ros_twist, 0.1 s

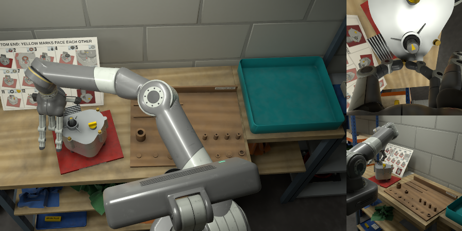R 625 434 166, 0 0 -100, -95 31 0, 4, tips 0 -15 158, 30 120 161, 0 13 160, -30 120 161. Base. Camera -229 240 1441, 52 -15 -84, -21 -98 4

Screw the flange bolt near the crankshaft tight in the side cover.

twist: {linear: {x: 0.003, y: 0.002, z: -0.001}, angular: {x: 0.00, y: 0.00, z: -1.79}}
gripper: {position: 0.000}
thumb: {thumb_x: 0.000, thumb_y: 0.000, thumb_z: 0.000}
index: {index_x: 0.000, index_y: -0.010, index_z: 0.013}
middle: {middle_x: 0.000, middle_y: 0.000, middle_z: 0.000}
ring: {ring_x: 0.000, ring_y: -0.014, ring_z: 0.017}
cmd_vel: {linear: {x: 0.000, y: 0.000}, angular: {z: 0.00}}
